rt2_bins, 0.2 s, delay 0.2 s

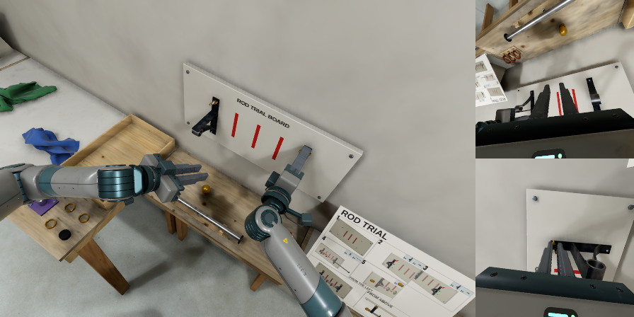R 777 -68 380, 100 6 0, 0 6 -100, 12. L 585 155 287, 81 -25 -53, 30 96 0, 25. Base. Camera 231 -115 951, 56 25 -79, 56 -82 14

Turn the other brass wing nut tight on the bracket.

0 128 128 128 208 132 129 242 128 128 128 128 128 128 206 128 128 128
